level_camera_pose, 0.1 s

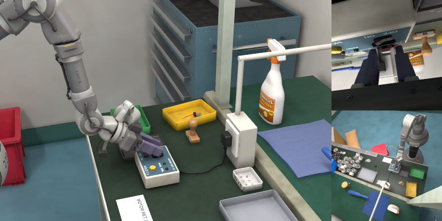R -41 768 1124, 79 57 22, -26 -1 97, 30. Camera 837, -1 50 87, 100 2 0
R490692531579557522474499597030

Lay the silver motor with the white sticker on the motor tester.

R490692531579557522474499597036
